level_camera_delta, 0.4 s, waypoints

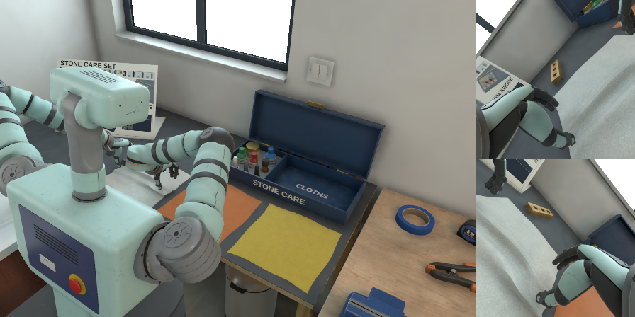R -220 814 1016, 5 100 8, 52 -9 85, 54, tips 13 6 104, 18 73 105, 3 73 106. L -385 813 1133, 5 100 8, -52 10 -85, 54, tips 13 -6 104, 18 -73 105, 4 -73 105. Base. Camera 849, 2 57 82, 100 -3 0

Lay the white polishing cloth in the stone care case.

R500519501501500499501t500500500i501500500m500500500 L500517500t499501500i501500500m500500500 B500500500
